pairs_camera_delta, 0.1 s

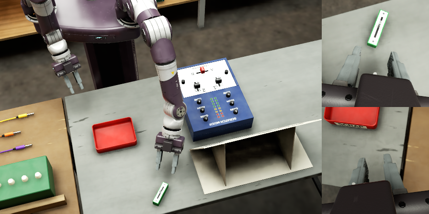R -328 -74 1722, 31 86 41, -85 44 -28, 29. L 18 218 1592, -14 95 27, -97 -19 18, 47. Base. Camera 1492, -4 -58 -81

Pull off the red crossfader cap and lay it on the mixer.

R: position x=+0 y=+1 z=+0 | L: position x=-10 y=+39 z=-14 rotation rx=+2.2 ry=+4.5 rz=+5.2
